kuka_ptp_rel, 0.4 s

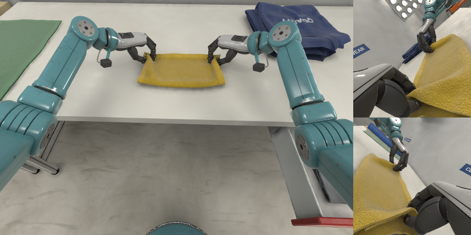R joints 63 15 -16 65 65 -67 -48, 705 -136 827, 22 31 -92, 54 75 38, 3, tips 16 42 122, 22 59 125, 4 61 124. L joints 70 15 -29 56 76 -60 -51, 717 101 827, 21 -32 -92, -49 78 -38, 5, tips 15 -40 122, 21 -59 124, 4 -61 124. Torso joints 179. Base. Head 0 56. Camera 197 0 1218, 56 0 -83, 0 -100 0

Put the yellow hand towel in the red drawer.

R: PTP_REL {A1 0.86, A2 0.71, A3 -0.07, A4 3.09, A5 -0.50, A6 -2.03, A7 3.39}
R: GRIP(0.0)
L: PTP_REL {A1 0.75, A2 1.07, A3 -0.10, A4 3.53, A5 -0.78, A6 -1.67, A7 3.80}
L: GRIP(0.0)
